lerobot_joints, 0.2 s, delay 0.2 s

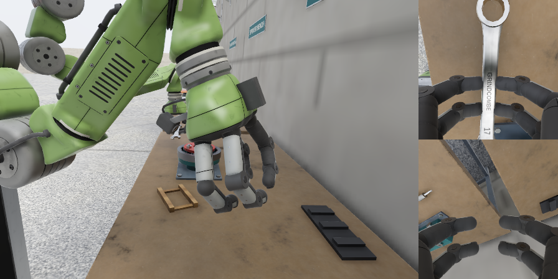R joints 18 19 4 115 118 150 40, 547 -351 197, 40 -13 -91, 48 87 8, 25, tips 18 -21 131, 18 21 130, -18 20 131, -18 -20 131. L joints 41 -19 72 51 139 123 -84, 408 466 69, 7 2 -100, 100 -2 7, 11, tips 19 14 129, 18 -13 129, -18 -14 129, -18 14 130. Torso joints 783. Base. Camera 470 -633 346, 7 96 -26, 100 -6 5
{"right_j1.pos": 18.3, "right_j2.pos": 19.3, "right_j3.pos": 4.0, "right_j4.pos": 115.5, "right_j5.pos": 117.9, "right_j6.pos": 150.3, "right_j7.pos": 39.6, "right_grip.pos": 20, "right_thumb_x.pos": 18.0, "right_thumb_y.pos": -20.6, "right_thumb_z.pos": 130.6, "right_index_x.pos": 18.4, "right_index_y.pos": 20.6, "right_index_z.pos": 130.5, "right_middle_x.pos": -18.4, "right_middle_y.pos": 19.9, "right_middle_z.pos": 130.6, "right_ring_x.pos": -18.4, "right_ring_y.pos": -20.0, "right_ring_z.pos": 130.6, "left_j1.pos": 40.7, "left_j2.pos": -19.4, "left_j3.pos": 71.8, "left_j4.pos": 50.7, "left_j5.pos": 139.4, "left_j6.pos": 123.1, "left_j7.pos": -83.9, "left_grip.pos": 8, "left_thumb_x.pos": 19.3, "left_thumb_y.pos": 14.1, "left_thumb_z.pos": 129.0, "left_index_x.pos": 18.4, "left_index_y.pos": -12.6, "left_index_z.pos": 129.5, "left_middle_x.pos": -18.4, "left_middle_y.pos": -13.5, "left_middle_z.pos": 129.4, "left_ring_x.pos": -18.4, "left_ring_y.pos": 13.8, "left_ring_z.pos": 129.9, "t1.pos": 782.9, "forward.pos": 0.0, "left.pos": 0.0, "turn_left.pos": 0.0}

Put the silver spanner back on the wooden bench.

{"right_j1.pos": 18.3, "right_j2.pos": 19.3, "right_j3.pos": 4.0, "right_j4.pos": 115.5, "right_j5.pos": 117.9, "right_j6.pos": 150.2, "right_j7.pos": 39.5, "right_grip.pos": 20, "right_thumb_x.pos": 18.0, "right_thumb_y.pos": -20.5, "right_thumb_z.pos": 130.6, "right_index_x.pos": 18.4, "right_index_y.pos": 21.2, "right_index_z.pos": 130.4, "right_middle_x.pos": -18.4, "right_middle_y.pos": 20.1, "right_middle_z.pos": 130.7, "right_ring_x.pos": -18.4, "right_ring_y.pos": -20.2, "right_ring_z.pos": 130.4, "left_j1.pos": 43.7, "left_j2.pos": -15.0, "left_j3.pos": 64.7, "left_j4.pos": 47.8, "left_j5.pos": 140.8, "left_j6.pos": 119.5, "left_j7.pos": -76.7, "left_grip.pos": 0, "left_thumb_x.pos": 18.2, "left_thumb_y.pos": 0.8, "left_thumb_z.pos": 121.1, "left_index_x.pos": 18.4, "left_index_y.pos": 10.1, "left_index_z.pos": 114.9, "left_middle_x.pos": -18.4, "left_middle_y.pos": 10.4, "left_middle_z.pos": 112.5, "left_ring_x.pos": -18.4, "left_ring_y.pos": -10.4, "left_ring_z.pos": 114.6, "t1.pos": 783.0, "forward.pos": 0.0, "left.pos": 0.0, "turn_left.pos": 0.0}
